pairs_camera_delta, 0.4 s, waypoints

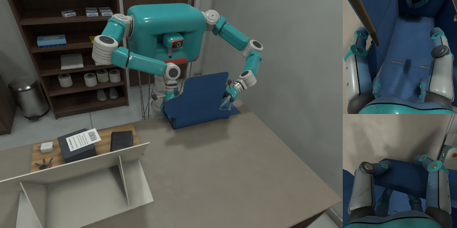R 6 7 1012, 2 92 40, 36 -38 85, 23, tips 0 -30 124, 42 0 125, 0 6 121, -12 0 123. L 228 -44 1074, -77 64 -2, -63 -77 -13, 126, tips 0 73 123, 74 0 123, 0 -75 122, -77 0 121. Base. Camera 1531, 6 -76 -65

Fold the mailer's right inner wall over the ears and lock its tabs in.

R: position x=+1 y=+2 z=+0 rotation rx=+0.1 ry=+0.0 rz=+0.0 grip=-1 thumb thumb_x=+0 thumb_y=+0 thumb_z=+0 index index_x=+7 index_y=+0 index_z=-1 middle middle_x=+0 middle_y=-1 middle_z=-1 ring ring_x=-3 ring_y=+0 ring_z=+0 | L: position x=-3 y=+13 z=+12 rotation rx=-2.2 ry=+0.1 rz=+0.0 grip=-11 thumb thumb_x=+0 thumb_y=+0 thumb_z=+0 index index_x=-5 index_y=+0 index_z=+2 middle middle_x=+0 middle_y=+9 middle_z=+3 ring ring_x=+13 ring_y=+0 ring_z=+5 | base forward=+0 left=+0 turn_left=+0.0
